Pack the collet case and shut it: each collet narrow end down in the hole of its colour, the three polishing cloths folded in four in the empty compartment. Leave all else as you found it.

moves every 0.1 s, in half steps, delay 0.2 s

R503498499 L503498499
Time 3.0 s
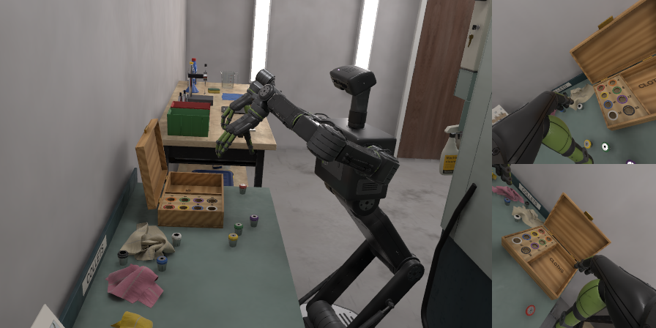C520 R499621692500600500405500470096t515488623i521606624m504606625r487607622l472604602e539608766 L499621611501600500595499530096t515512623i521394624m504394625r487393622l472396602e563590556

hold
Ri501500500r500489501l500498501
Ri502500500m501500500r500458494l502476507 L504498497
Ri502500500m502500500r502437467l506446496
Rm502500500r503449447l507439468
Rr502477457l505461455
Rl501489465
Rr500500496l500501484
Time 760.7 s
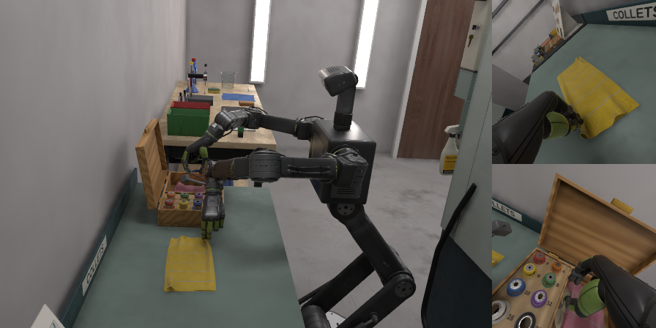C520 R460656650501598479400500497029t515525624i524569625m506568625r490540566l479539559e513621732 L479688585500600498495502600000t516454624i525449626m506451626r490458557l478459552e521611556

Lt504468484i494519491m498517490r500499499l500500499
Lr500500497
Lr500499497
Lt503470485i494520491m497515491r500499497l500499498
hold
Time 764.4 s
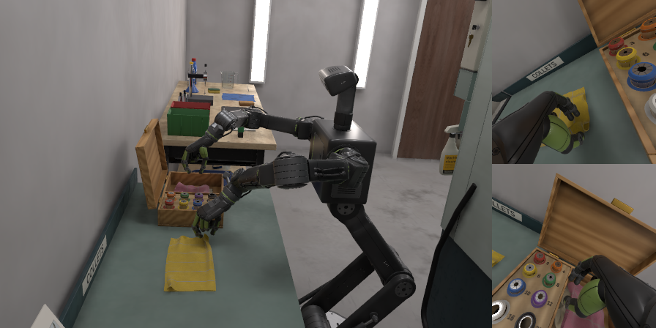C520 R460656650501598479400500497029t515525624i524569625m506568625r490540566l479539559e513621732 L479687587497600503594502533029t515475624i524431626m506431625r490460566l479461559e539607532

L502512501
L502510501
L502510501
L502508501
hold
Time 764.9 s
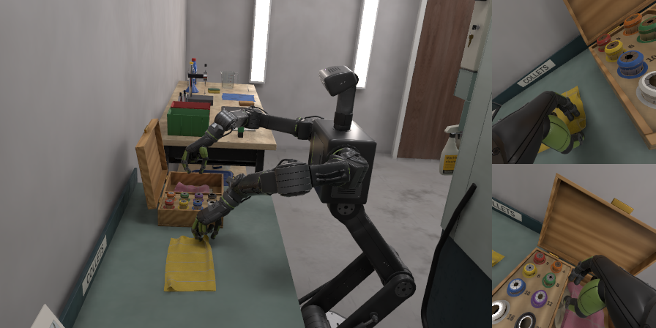C520 R460656650501598479400500497029t515525624i524569625m506568625r490540566l479539559e513621732 L479691588497600503597502526029t515475624i524431626m506431625r490460566l479461559e539610532

hold
hold
L503496499498500508500t500496500i500506500m500505500
L504496500497500514500
L506498501497500514500t500496500i500506500m500506500
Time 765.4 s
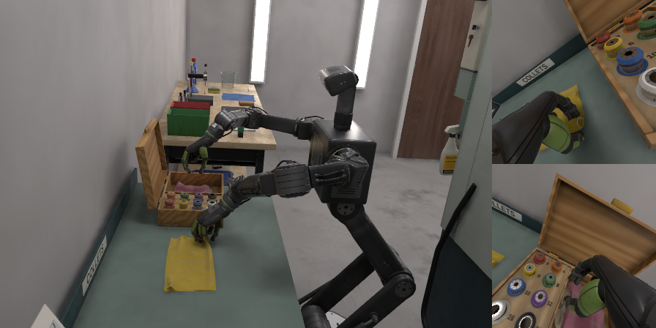C520 R460656650501598479400500497029t515525624i524569625m506568625r490540566l479539559e513621732 L479691587495600502596505526027t515474624i524432626m506432626r490460566l479461559e539611532

L505498503497500510500t500496500i500506500m500506500
Li500506500m500506500
L501498503499500502500t500497500i500507499m500506499
Lt500496500i500507499m500506499
Li500506500m500505500
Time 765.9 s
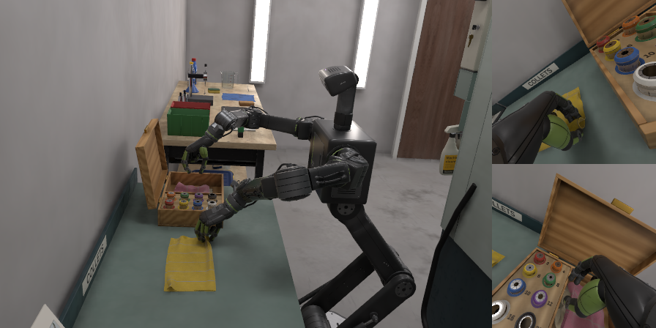C520 R460656650501598479400500497029t515525624i524569625m506568625r490540566l479539559e513621732 L479691588487599500596512526012t515469624i524443626m506442625r490460566l479461559e540612531

Lt500496500m500504500
Lt500495500i499505500m500505500
Lt500495500i499506499m500505500
Lt500494500i499506498m500505500
L503496499t500493500m500505500
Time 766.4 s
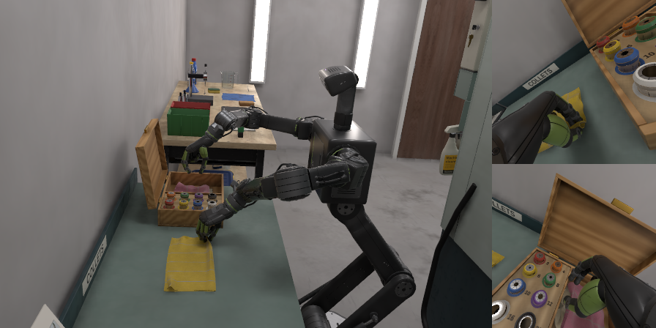C520 R460656650501598479400500497029t515525624i524569625m506568625r490540566l479539559e513621732 L479691588487599500596512526001t515465625i524449626m506449626r490460566l479461559e539612531

L503496499t501492497i499505498m500503498
L501490498t502478492i496511496m499510494r500500498l500500498
L500482500t504467485i494517493m498516490r500500497
L498474499501496498500t505463482i493519491m498517490l501500497
L499470497502494496500r500500497
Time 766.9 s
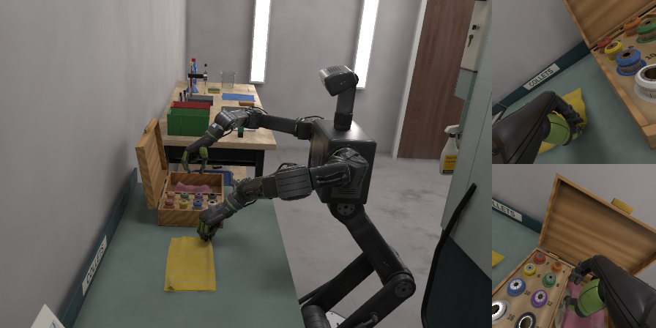C520 R460656650501598479400500497029t515525624i524569625m506568625r490540566l479539559e513621732 L479689587487599500596512526000t514464625i524450626m507451626r490460564l479461558e540611531

L499478497501496498500t506465483i494516492r500500497l501499497
L500492500498498499500
Lr500500497l500500498
Ll500500498
Rt500494500i500506500m500506500 L502496501r500499497l500500498
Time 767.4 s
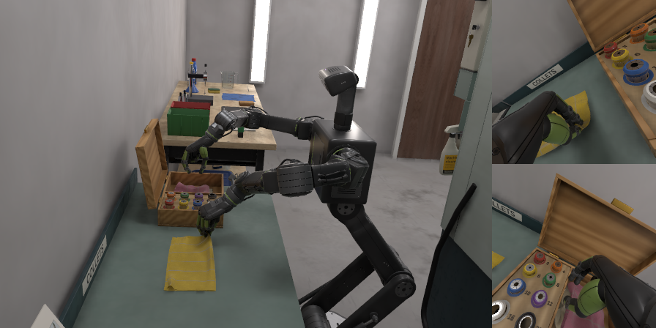C520 R460656650501598479400500497029t515525624i524569625m506568625r490540566l479539559e513621732 L478686587489599500595510529000t513462625i524452625m506451626r490460561l479460554e541609531

R504498497496502500500t500489500i500511500m500511500 L500490500502498501500l500499498
R505496491494504499500 L499484497r500499498
R507496488492506498500 L497480496504496502500r500499498l500499499
R506496485491506500500t500498500 L495478497504496500500l500499499
R507496483489506499500 L494476494504496500500r500499499
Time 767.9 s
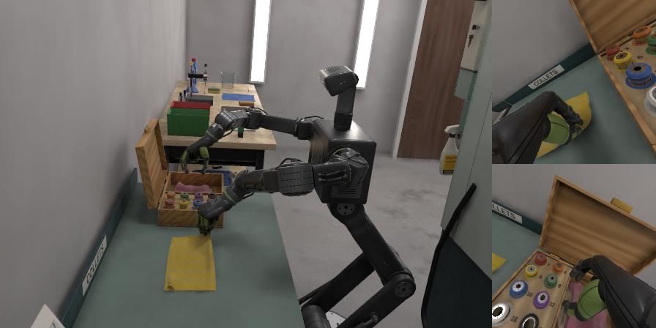C520 R461656648501597475400501500049t515515624i524579625m506579625r490540566l479539559e513621732 L478683586488599501594511531000t513462625i524452625m506451626r490459557l478459552e542608530

R508496481489508499500 L494474494504494500500r500498499
R507496479488508498500 L494472494504494500500
R509496475488508498500 L492470493504494502500
R510496469488510498500 L490466490505494503500
R510496465485510499500 L488464489506494501500e511482497
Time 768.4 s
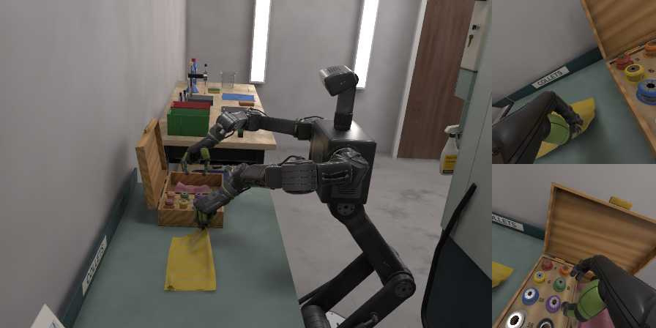C520 R462655642501594465400503507050t515514624i524579625m506579625r490540566l479539559e512623729 L475676584488599505593510536000t513462625i524452625m506451626r490457556l478459551e544606529

R511498458482510499500 L487460486506494501500
R513498455479510500500 L485458485506492501500
R514496449477512501500 L484456484508490502500
R514498444475512500500 L482456483507490504500
R514498441474512502500 L481456481507490504500
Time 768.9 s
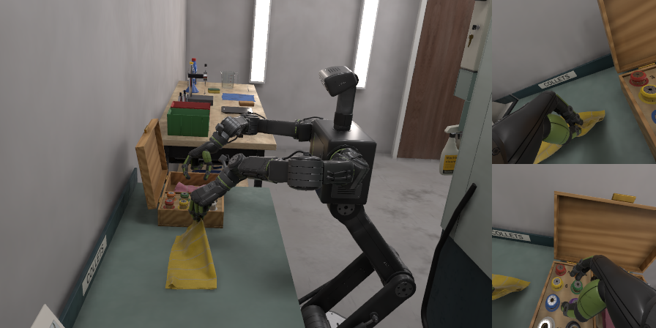C520 R465654629497586449402506516050t515514624i524579625m506579625r490540566l479539559e510627723 L471666581486598511590508544000t513462625i524452625m506451626r490457556l478459551e547602528

R513500443476512503500 L481456481508490502500
R512500448478512502500 L484460482508492502500
R512502452478510502500 L486464483507492504500
R511502458480510503500 L487468486506492506500
R511504463482508504500 L491472488504494505500
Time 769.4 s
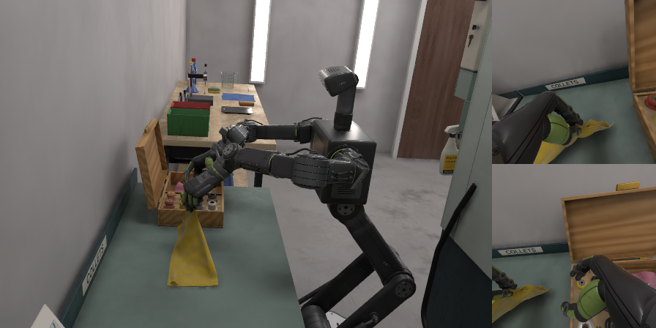C520 R467654613489573432404509525050t515514624i524579625m506579625r490540566l479539559e508633713 L465656575482597517585507552000t513462625i524452625m506451626r490457556l478459551e550600526

R509504466484508505500 L492476489505494503500
R507504470486508504500 L492478489505494503500
R507502474488508505500 L494482490503494504500
R507504479489506503500 L495482493503496504500
R507502479489504503500 L497484494504496502500
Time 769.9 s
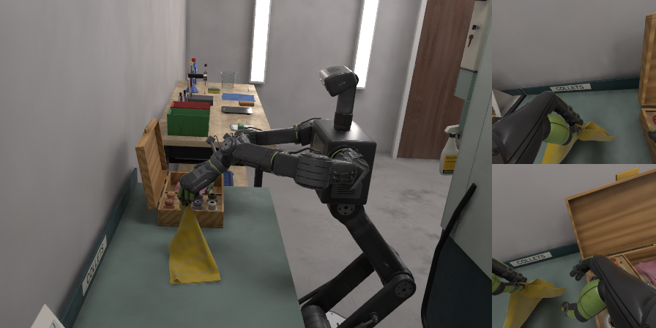C520 R469655603481562424406509531050t515514624i524579625m506579625r490540566l479539559e508639706 L462650572478596520582507557000t513462625i524452625m506451626r490457556l478459551e551600526

R504502484489504503500e501508485 L497486496504496502500
R505500491e499500493
L502496501
L502498501
hold
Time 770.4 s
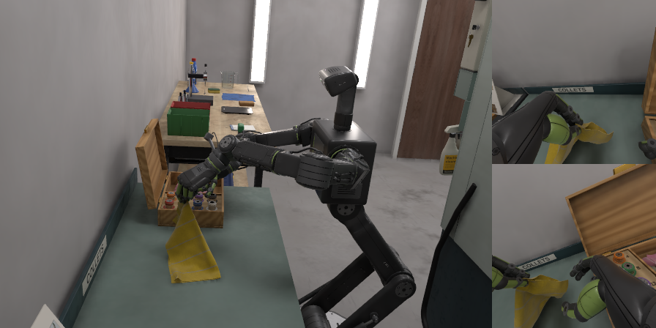C520 R469656598478557421406510533050t515514624i524579625m506579625r490540566l479539559e509641703 L461648570476595522581507559000t513462625i524452625m506451626r490457556l478459551e552600525

hold
hold
R500498504 L503498504
R500498504500502500500
hold
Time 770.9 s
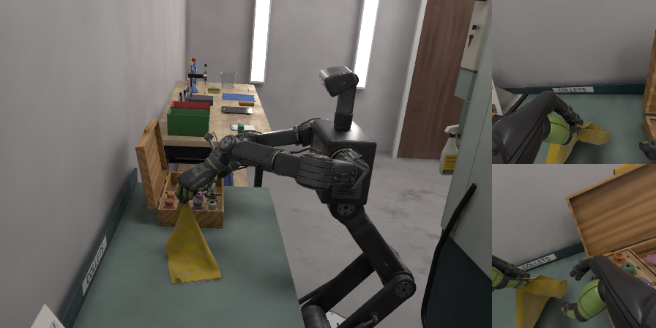C520 R469656599478557421406510533050t515514624i524579625m506579625r490540566l479539559e509641703 L461648570476595521581507559000t513462625i524452625m506451626r490457556l478459551e552600525

L503498504
hold
hold
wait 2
R489498499500490500500
R477500492502480501500
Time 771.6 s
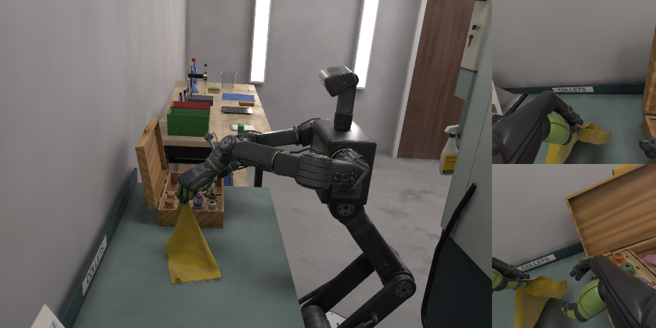C520 R469656599477557421407510534050t515514624i524579625m506579625r490540566l479539559e509641703 L461648571476595521581507559000t513462625i524452625m506451626r490457556l478459551e552600525

R465502488504472502500
R460502485505468503500
R460502485504466505500
R465504481503466504500
R470508475504466505500 L504496502
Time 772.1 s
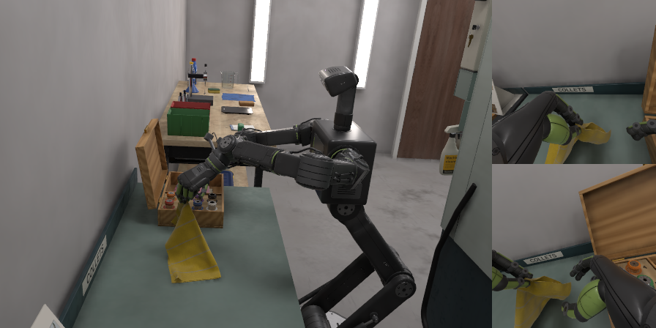C520 R462657595495559420401508512050t515514624i524579625m506579625r490540566l479539559e508637705 L461648571476595521581507559000t513462625i524452625m506451626r490457556l478459551e552600525

R475510471506464506500
R480514466506466506500
R485516465503468506500
R494520465502476505500
R500522466501488503500
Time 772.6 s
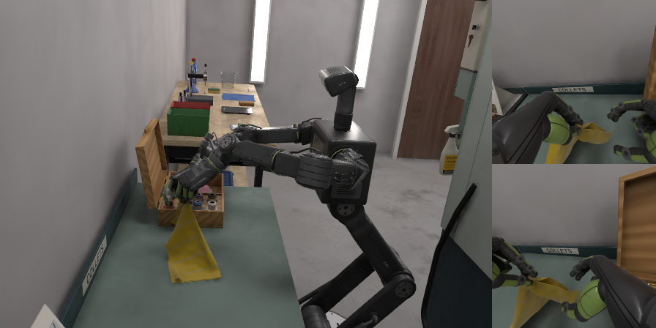C520 R455661587518563425402504480050t515514624i524579625m506579625r490540566l479539559e507633695 L461648571476595521581507559000t513462625i524452625m506451626r490457556l478459551e552600525

R508526468
R513526468
R511520476
R508512486
R505504496
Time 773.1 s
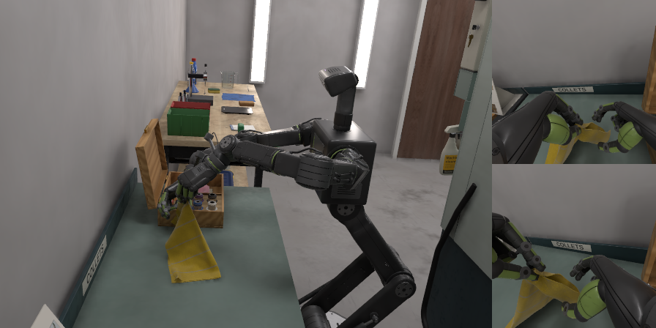C520 R455669578523564427404503472050t515514624i524579625m506579625r490540566l479539559e509637685 L461648571476595521581507559000t513462625i524452625m506451626r490457556l478459551e552600525

hold
hold
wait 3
R505496503
hold
hold
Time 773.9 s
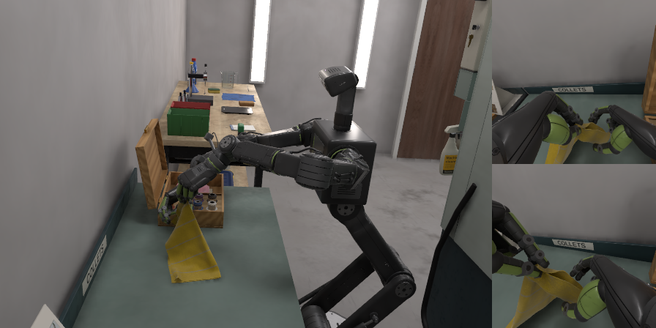C520 R456670576523564427404503472050t515514624i524579625m506579625r490540566l479539559e509637684 L461648571476595521581507559000t513462625i524452625m506451626r490457556l478459551e552600525

hold
R501496503t500506500i500495500m500495500
hold
R503496504i500495500m500495500
R502496505t500504500i500495500m500495500
R500494504t500504500i500495500m500495500
